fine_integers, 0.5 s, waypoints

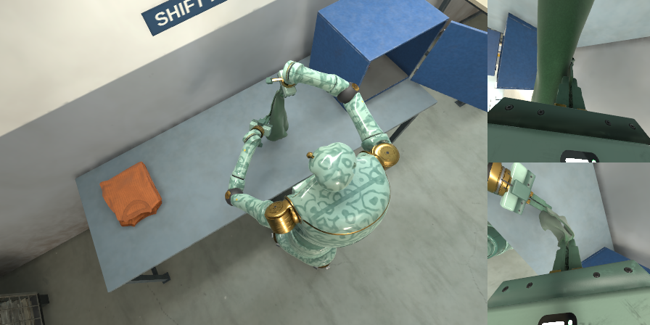R 545 -82 502, 35 1 -94, 92 -21 34, 3. L 564 -7 300, 53 -74 -41, 81 59 -1, 3. Base. Camera -120 364 1547, 39 -10 -92, -48 -87 -11
54476,-8194,50173,22554,18219,4121,278,56385,-683,29975,9239,18272,-6065,314,0,0,0

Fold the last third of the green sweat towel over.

54240,-8266,50017,22486,18275,4080,12,56135,-89,30102,9499,18344,-5884,20,-1,11,0
